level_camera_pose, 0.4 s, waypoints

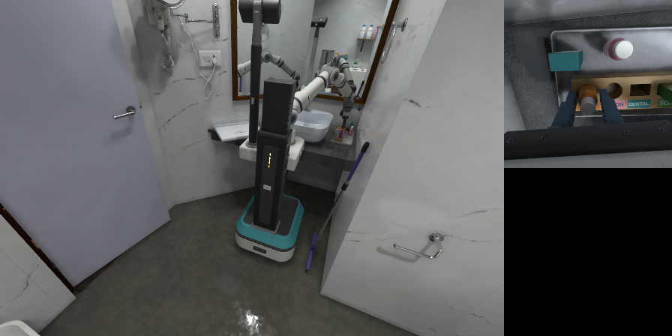R 766 645 1611, 6 100 -3, -40 0 -92, 34. Base. Camera 1434, 2 56 83, 100 -3 0
R691661653506600497460500408034 B500500500

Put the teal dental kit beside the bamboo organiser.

R691658653506600497460500408034
